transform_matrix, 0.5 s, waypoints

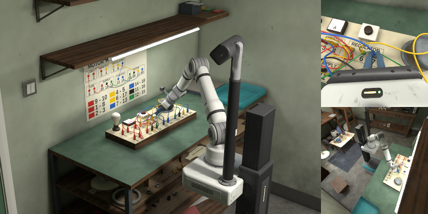R 691 -286 84, 61 19 -77, 31 -95 1, 12. Base. Camera -1007 1899 1337, 56 -73 -40, -79 -61 1
matrix: 0.727 0.306 0.614 0.691 0.241 -0.952 0.188 -0.286 0.643 0.011 -0.766 0.084; gripper: 0.012
base: 0.000 0.000 0.000

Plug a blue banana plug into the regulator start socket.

matrix: 0.727 0.306 0.615 0.693 0.241 -0.952 0.188 -0.287 0.643 0.011 -0.766 0.078; gripper: 0.000
